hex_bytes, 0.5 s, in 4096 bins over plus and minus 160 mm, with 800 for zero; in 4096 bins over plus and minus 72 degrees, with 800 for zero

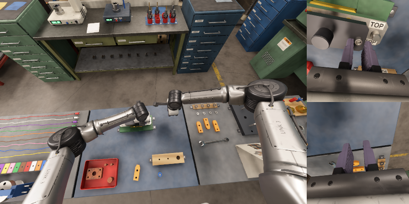R 112 671 276, 0 100 0, -8 0 100, 23. L -69 722 230, 0 100 0, 100 0 8, 19. Base. Camera 1691, 0 89 46, 100 0 0

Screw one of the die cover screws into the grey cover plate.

800800800800800800C2399E7C8801800800800CB3800800800
